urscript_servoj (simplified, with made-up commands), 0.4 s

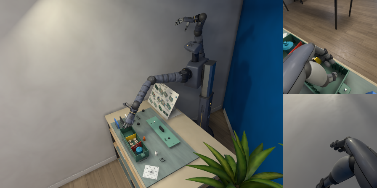R joints 163 13 -54 74 88 -104 36, 222 8 825, 68 7 -73, 59 54 60, 96, tips 15 -12 123, 21 106 124, 4 106 125, -13 107 122, -28 104 102. L joints 98 47 115 57 -92 -26 17, 308 905 142, 45 22 -86, 50 -87 4, 21, tips 15 -29 124, 24 -65 126, 6 -65 126, -10 -40 66, -21 -39 59. Torso joints 697. Base. Camera -627 1667 1219, 56 -63 -53, -78 -62 -10
right: servoj([2.8400, 0.2210, -0.9338, 1.2949, 1.5312, -1.8103, 0.6351])
right: rq_move(0)
right: set_thumb([0.015, -0.012, 0.123])
right: set_index([0.021, 0.106, 0.124])
right: set_middle([0.004, 0.106, 0.125])
right: set_ring([-0.013, 0.107, 0.122])
right: set_little([-0.028, 0.104, 0.102])
left: servoj([1.7136, 0.8128, 2.0147, 1.0021, -1.5988, -0.4466, 0.2948])
left: rq_move(200)
left: set_thumb([0.015, -0.029, 0.124])
left: set_index([0.024, -0.065, 0.126])
left: set_middle([0.006, -0.065, 0.126])
left: set_ring([-0.010, -0.040, 0.066])
left: set_little([-0.021, -0.039, 0.059])
set_torso([0.697])
set_base([0.000, 0.000, 0.0000])

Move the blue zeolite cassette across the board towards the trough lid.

right: servoj([2.8424, 0.2170, -0.9348, 1.2812, 1.5294, -1.8096, 0.6257])
left: servoj([1.7044, 0.8080, 2.1535, 0.9602, -0.9808, -0.5182, -0.6664])
left: rq_move(201)
left: set_thumb([0.015, -0.029, 0.125])
set_torso([0.695])
set_base([0.000, 0.000, 0.0001])
